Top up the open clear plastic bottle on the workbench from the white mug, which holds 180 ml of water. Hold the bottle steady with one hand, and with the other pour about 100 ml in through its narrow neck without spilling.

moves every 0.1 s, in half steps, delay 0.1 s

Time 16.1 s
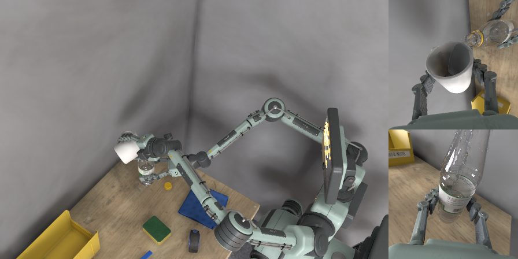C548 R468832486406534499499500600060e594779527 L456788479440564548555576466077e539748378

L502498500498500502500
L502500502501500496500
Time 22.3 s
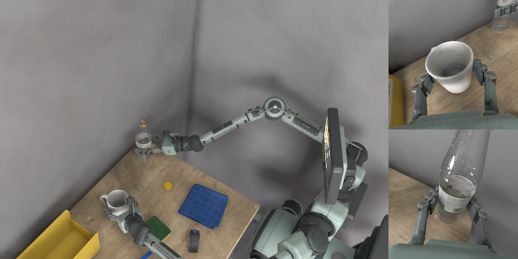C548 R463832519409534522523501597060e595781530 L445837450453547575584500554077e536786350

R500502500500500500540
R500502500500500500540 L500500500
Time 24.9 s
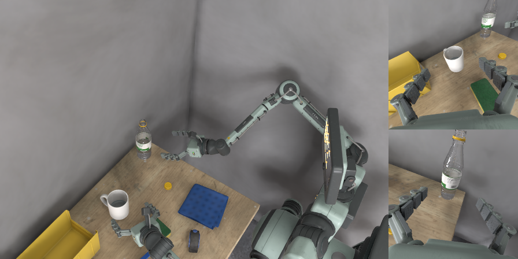C548 R490823513411534531533501594116e607766539 L461812426452547574584500554116e556793327

hold
hold
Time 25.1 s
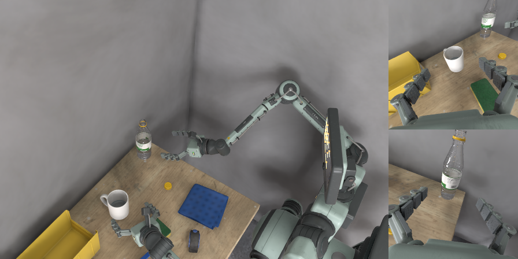C548 R490823513411534531533501594116e607766539 L461812426452547574584500554116e556793327

hold
hold
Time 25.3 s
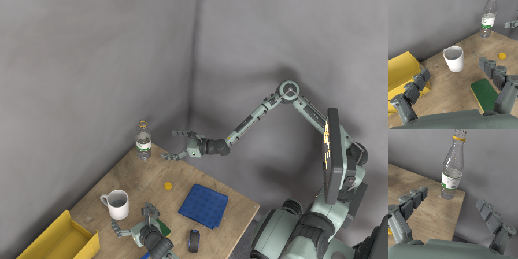C548 R490823513411534531533501594116e607766539 L461812426452547574584500554116e556793327

hold
hold
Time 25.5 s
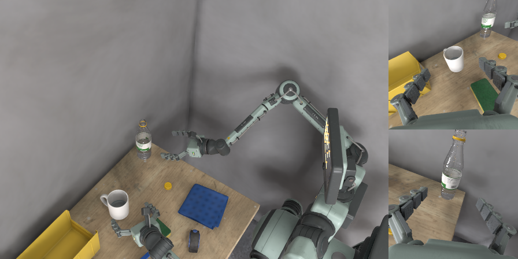C548 R490823513411534531533501594116e607766539 L461812426452547574584500554116e556793327

hold
hold
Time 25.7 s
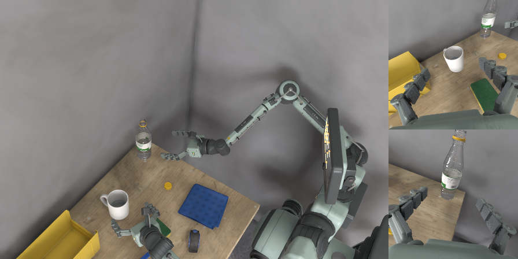C548 R490823513411534531533501594116e607766539 L461812426452547574584500554116e556793327

hold
hold
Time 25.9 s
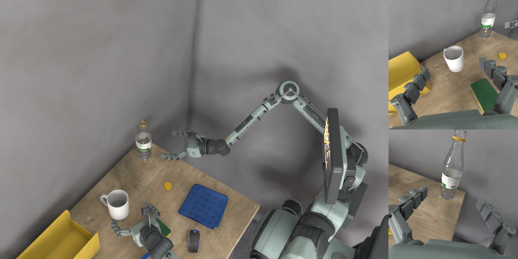C548 R490823513411534531533501594116e607766539 L461812426452547574584500554116e556793327

hold
hold
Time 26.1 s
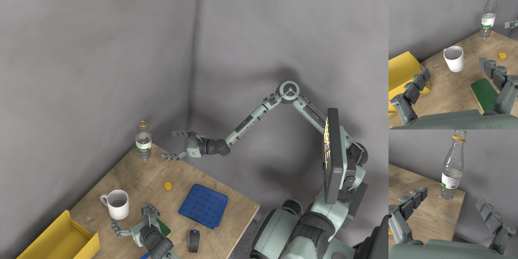C548 R490823513411534531533501594116e607766539 L461812426452547574584500554116e556793327

hold
hold
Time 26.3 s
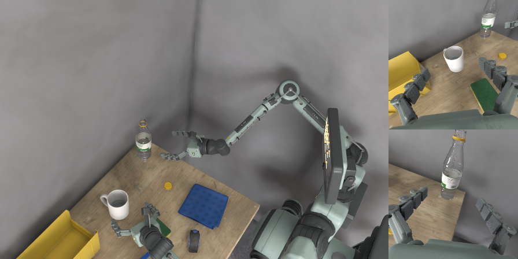C548 R490823513411534531533501594116e607766539 L461812426452547574584500554116e556793327

done
